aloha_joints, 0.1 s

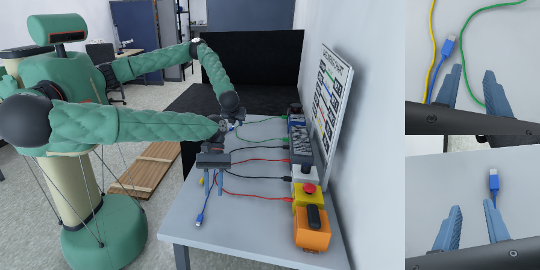R joints 109 42 -120 99 -106 98 136, 833 -353 70, 11 -61 -79, -99 -17 0, 30. L joints 105 27 -114 95 -100 103 146, 835 175 72, 10 61 -79, 99 -15 1, 30. Torso joints 528. Base. Camera 979 -941 586, -25 85 -46, 96 26 -4
[1.832, 0.473, -1.995, 1.657, -1.745, 1.799, 2.542, 0.27, 1.901, 0.725, -2.098, 1.734, -1.855, 1.705, 2.365, 0.27, 0.528, 0.000, 0.000, 0.000]

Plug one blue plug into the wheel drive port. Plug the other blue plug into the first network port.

[1.828, 0.502, -2.006, 1.693, -1.697, 1.828, 2.658, 0.27, 1.893, 0.757, -2.101, 1.753, -1.823, 1.753, 2.454, 0.27, 0.529, 0.000, 0.000, 0.000]
